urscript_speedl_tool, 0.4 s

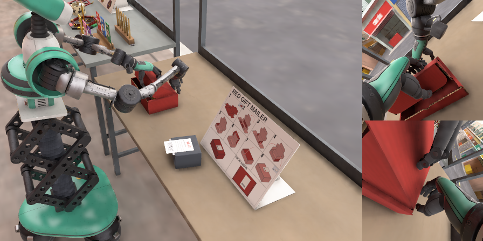R -25 1042 1617, 20 97 10, -43 0 90, 29, tips 15 25 124, 21 68 125, 4 69 126, -13 69 122, -27 71 109. L -148 978 1583, 22 97 11, -91 24 -35, 66, tips 15 -5 125, 21 -87 125, 4 -86 126, -12 -87 122, -27 -89 109. Base. Camera 1111, 0 61 79, 100 0 0

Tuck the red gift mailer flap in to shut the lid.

speedl(in_tool([0.000, 0.000, 0.000, 0.00, 0.00, 0.00]), a=5) # right
rq_move(180) # right
set_thumb([0.000, 0.000, 0.000]) # right
set_index([0.000, 0.000, 0.000]) # right
set_middle([0.000, 0.000, 0.000]) # right
set_ring([0.000, 0.000, 0.000]) # right
set_little([0.000, 0.000, 0.000]) # right
speedl(in_tool([-0.010, 0.032, 0.042, 0.06, -0.02, 0.00]), a=5) # left
rq_move(121) # left
set_thumb([0.000, -0.011, -0.001]) # left
set_index([0.000, 0.007, 0.000]) # left
set_middle([0.000, 0.003, 0.000]) # left
set_ring([0.000, 0.013, 0.000]) # left
set_little([0.000, 0.018, 0.000]) # left
set_base([0.000, 0.000, 0.000])
